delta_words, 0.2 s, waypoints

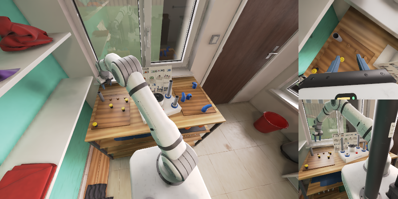R -359 559 644, -23 95 20, 66 0 75, 52. Base. Head -12 49. Camera 790, 0 75 66, 100 0 0

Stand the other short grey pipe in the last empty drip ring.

R left 49 down 28 away 11 tipaway 2 ccw 5 tipleft 3 B500500500 E504498
